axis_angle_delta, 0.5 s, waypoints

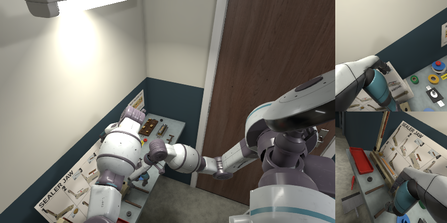R 559 -31 948, -1 0 -100, 85 53 0, 19, tips 22 31 153, 23 85 155, 9 54 93. L 687 -95 1150, 0 0 -100, -100 0 0, 119, tips 21 13 152, 30 -130 154, 6 -130 154. Base. Camera 224 475 1884, 26 -75 -60, -94 -34 1

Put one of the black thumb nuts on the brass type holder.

right position: 0.3 11.3 -1.1; rotation: -0.08 -0.04 1.00 7.5; gripper: 1.9; thumb: 0.0 0.0 0.0; index: 0.0 0.0 0.0; middle: 0.0 0.0 0.0
left position: 0.0 0.0 0.0; rotation: -0.99 0.02 -0.14 0.1
base: 0.0 0.0 0.0
